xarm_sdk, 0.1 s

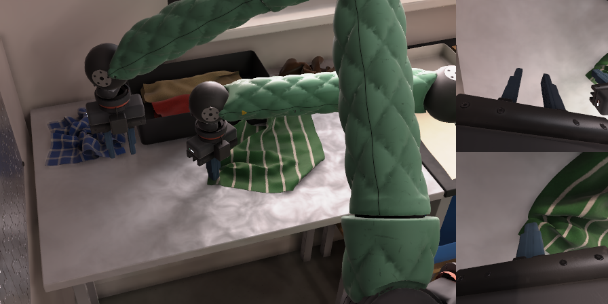R 629 464 15, 2 -3 -100, 58 -81 3, 0. L 597 662 133, 0 0 -100, 20 -98 0, 33. Camera -356 519 943, 75 -7 -66, -9 -100 0
right.set_servo_cartesian([629.2, 464.4, 15.0, 178.3, 0.1, 35.7])
right.set_gripper_position(0)
left.set_servo_cartesian([596.6, 661.6, 132.6, 179.8, 0.3, 11.6])
left.set_gripper_position(256)

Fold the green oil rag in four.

right.set_servo_cartesian([626.3, 464.2, 12.2, 178.5, 0.1, 35.7])
right.set_gripper_position(22)
left.set_servo_cartesian([596.9, 661.7, 132.5, 179.8, 0.3, 11.6])
